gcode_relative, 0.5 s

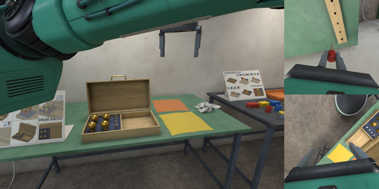R 406 -433 478, 0 0 -100, 0 100 0, 110. L 482 709 229, 21 6 -98, -27 96 0, 25. Base. Camera -116 -583 494, 82 48 -30, 50 -87 -2

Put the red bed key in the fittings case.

T1 G91 G1 X0.1 Y-0.4 Z-0.1
T2 G91 G1 X-5.7 Y-89.2 Z59.4 A0.0 B0.0 C0.0 S18.4
